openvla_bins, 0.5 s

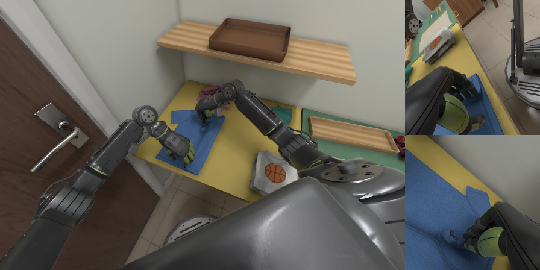R 7 -69 721, 0 58 82, -93 -31 22, 0, tips 15 39 126, 22 50 126, 4 48 126, -12 47 122, -27 49 109. L -88 100 603, 0 59 81, -93 -30 23, 36, tips 15 -21 124, 21 -72 125, 4 -72 125, -13 -73 121, -27 -75 110. Base. Head -23 54. Camera 587, 0 -58 -81

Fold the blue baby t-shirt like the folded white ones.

120 124 130 128 128 128 0 130 136 123 127 123 126 128 126 127 128 128 128 128 128 128 128 128 128 128 128 128 96 128 128 128 128 128 128 128 128 128 128 128 128 128 128 128 128 128 128 128 128
